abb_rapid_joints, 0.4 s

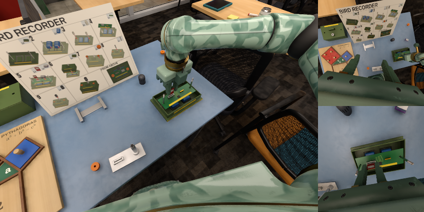R joints 100 37 -93 111 118 -104 -95, 473 -138 88, 2 0 -100, 37 -93 1, 23. L joints 156 45 -96 107 161 -123 -77, 428 196 433, 34 -2 -94, -6 -100 0, 64. Torso joints 247. Base. Camera 173 -16 468, 53 -13 -84, -23 -97 0
T_ROB_R: MoveAbsJ [100.1,37.0,-93.4,110.7,118.4,-103.7,-95.4], vmax, fine, tool0;
T_ROB_R: g_MoveTo 22.9;
T_ROB_L: MoveAbsJ [155.7,44.7,-96.3,107.1,161.1,-122.6,-77.2], vmax, fine, tool0;
T_ROB_L: g_MoveTo 63.9;
Set_torso [247.4];
Set_base [0.0,0.0,0.0];

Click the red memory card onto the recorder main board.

T_ROB_R: MoveAbsJ [99.5,37.1,-93.5,110.7,117.6,-103.4,-95.6], vmax, fine, tool0;
T_ROB_R: g_MoveTo 10.8;
Set_base [0.0,0.1,0.0];
